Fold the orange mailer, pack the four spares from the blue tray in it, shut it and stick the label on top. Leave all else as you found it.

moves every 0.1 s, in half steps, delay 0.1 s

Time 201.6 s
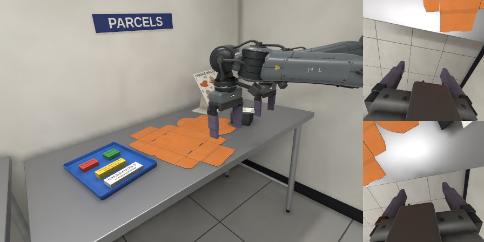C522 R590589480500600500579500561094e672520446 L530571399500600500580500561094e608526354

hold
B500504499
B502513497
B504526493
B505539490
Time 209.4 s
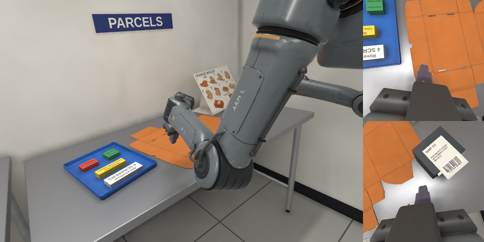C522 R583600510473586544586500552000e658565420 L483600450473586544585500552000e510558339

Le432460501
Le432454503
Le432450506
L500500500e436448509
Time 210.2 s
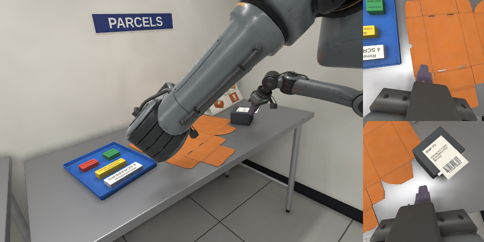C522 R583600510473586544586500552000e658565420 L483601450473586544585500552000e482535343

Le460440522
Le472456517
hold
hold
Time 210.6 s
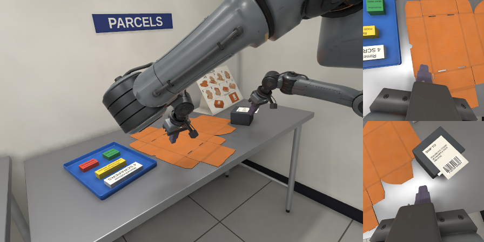C522 R583600510473586544586500552000e658564420 L483600450473586544585500552000e477526347

L501502498
hold
hold
Re511496516
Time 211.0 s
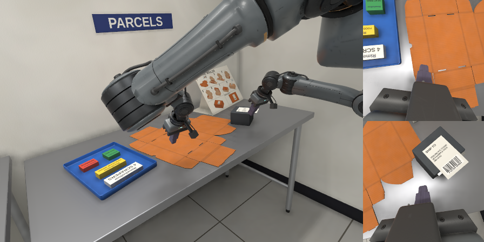C522 R583600510473586544586500552000e658564420 L483601450473586544585500552000e477526346

Re527490533
Re534484544
Re532480547
Re531476549
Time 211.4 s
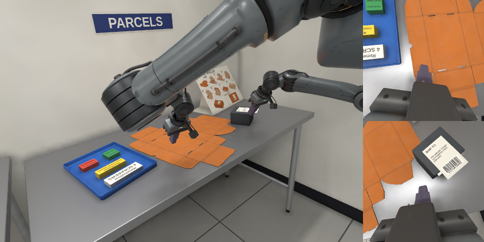C522 R583600510474586544586500552000e665561429 L483601450473586544585500552000e477527346

R497500500e530472553
Re529468555
Re527464556
Re526460558
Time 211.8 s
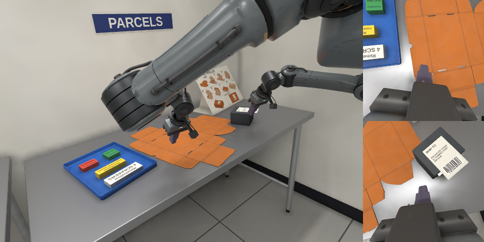C522 R583600510473586544586500552000e672554442 L483601450473586544585500552000e477527346

Re525456557
Re520452556
Re517450556
Re514448554
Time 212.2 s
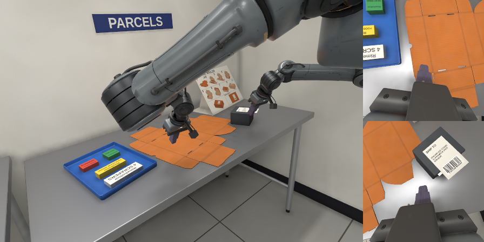C522 R583600510473586544586500552000e677543454 L483601450473586544585500552000e477527346

Re510446550
Re506444548
Re502446544
Re498446542
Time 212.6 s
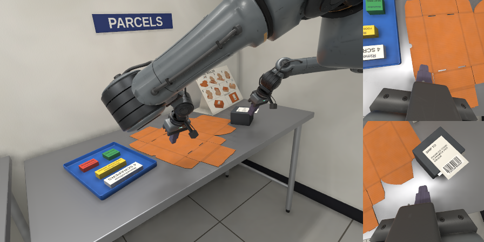C522 R583600511473586544586500552000e678531465 L483601450473586544585500552000e477527346

Re495446539
Re492444537
Re489446534
Re486446532
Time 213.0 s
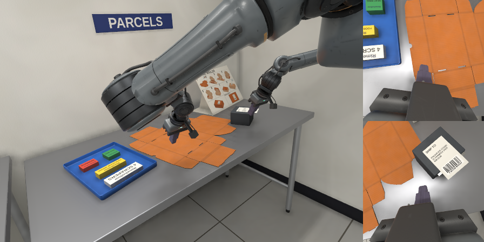C522 R583600511473586544586500552000e676519473 L483601450473586544585500552000e477527346

Re483446529
Re479446527
R500500497e476448525
Re482462517
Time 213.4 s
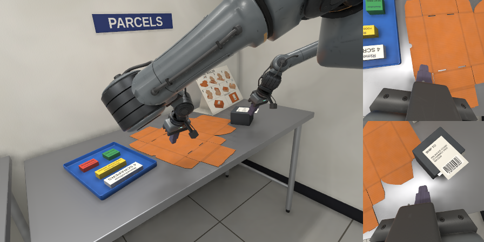C522 R583600511473586544586500552000e671507479 L483601450473586544585500552000e477527346

hold
R501502498
hold
hold
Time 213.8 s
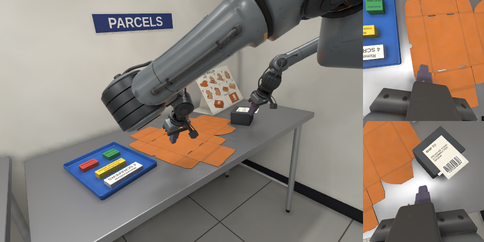C522 R583600510473586544586500552000e671506480 L483601450473586544585500552000e477527346

R464504478497494498540 L523512487492530501500
R430510454495488496540 L545524474484562501500
R413514443495488496540e419518504 L547528465482572501500
R417514444494488495540e416514501 L550530468482570501500
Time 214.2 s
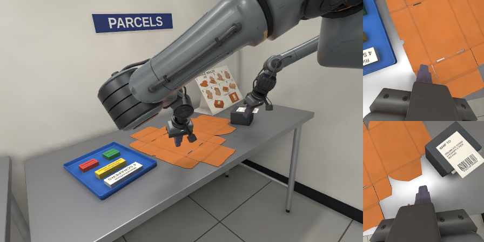C522 R571602502472587540582500557000e659509480 L490605445489590543598504518000e475525345

R420510446495486494540e418516495 L553530470482570501500
R420510446495486494540e417516490 L553530470483572499500
R417512444494488495540e417516484 L550530468483572499500
R417512444495488496540e415514480 L549532469482568501500
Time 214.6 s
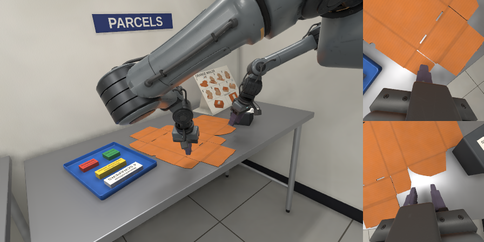C522 R553605490473590533576499565051e641512478 L502612438509595531593503463000e475523348

R420512446495488496540 L543546477484554501500
R422512448494488495529 L531556483490538500500
R420514444494486495500 L516538489494520501500
R417512444494486495500e415506460
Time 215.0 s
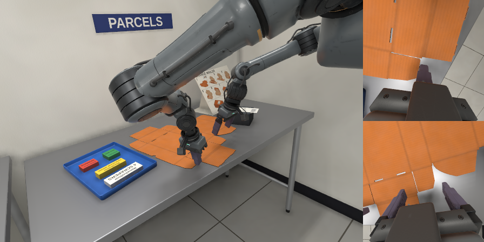C522 R535608478473593526569500572094e623516472 L509621434516597519577500437000e478526355

R417512447495488496500e412502453 L499500502500500500500
R422520450497490498500
R443546456
R464568468 L501504498
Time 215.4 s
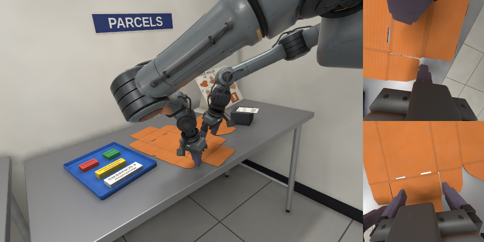C522 R518614467473594522564500577094e605518460 L508621434516597519577500436000e478526355

R482564484500500500500 L501514498
R495544496 L500524500
R500522503 L500518503
hold
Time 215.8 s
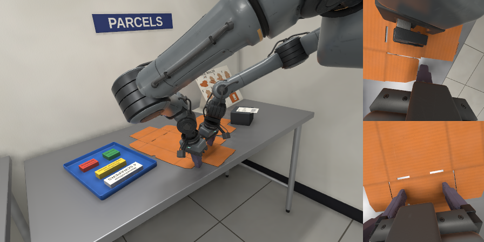C522 R516622465474594522564500577094e601522453 L508623434516597518577499436000e479526355

hold
L490510510
R503518502 L482504517
L478504519
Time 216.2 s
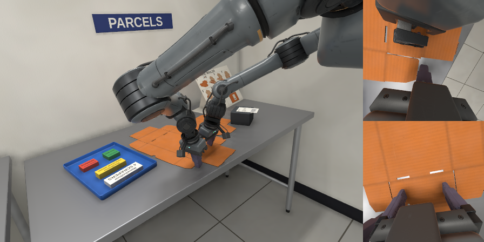C522 R516622465474594522564500577094e601522453 L508623434517597517577498436000e479526356

L485502513
L489494511e494490501
L486482512505500504500
L487464513508500506500
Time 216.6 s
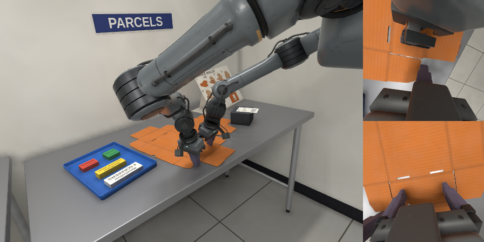C522 R515622465473594522565500576094e601522453 L506621436516597518577499436000e478525357

L487456513511500511500
L482454517517500521500
L476456522523500525500
L471460525527500528500
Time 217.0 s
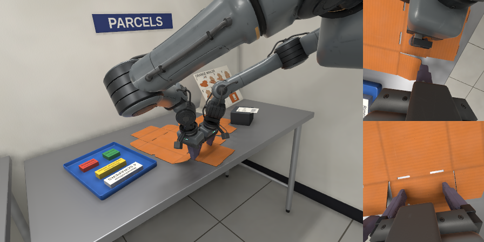C522 R515622466473594523565500576094e601522453 L503612438504596528576515437000e475521352

L473470522522500524500
L505500496503498502500
L540532468483498479500
L546554462475500471500
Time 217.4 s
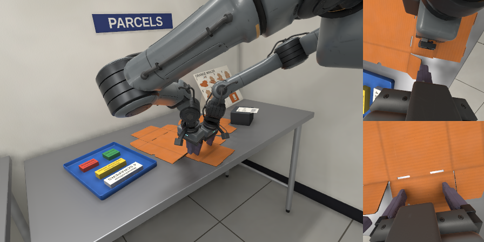C522 R515622466473594523565500576094e601523453 L505612437502595530576518438000e475522351

L535556471475500471500
L518536483485500481500
L508512493
hold
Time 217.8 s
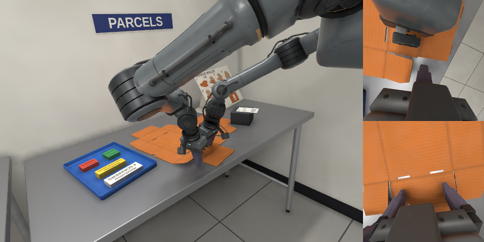C522 R515622466473594523565500576094e601523453 L509620434516597519577500436000e477525354

hold
hold
L500500497
hold
L501502496
